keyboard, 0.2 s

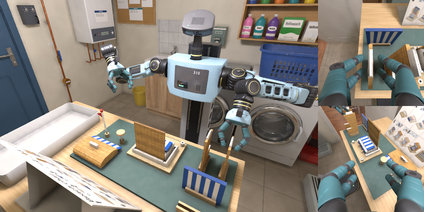R -183 345 788, 40 67 -63, -84 0 -54, 68, tips 19 -42 131, 19 42 131, -19 42 131, -19 -42 131. L 258 434 463, -31 79 -53, -86 0 50, 28, tips 18 22 131, 19 -22 131, -19 -22 131, -19 22 131. Base. Camera 600, 0 50 87, 100 0 0

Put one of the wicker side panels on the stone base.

L> x8 thumb 0 -5 0 index 0 4 -1 middle 0 6 0 ring 0 -5 0
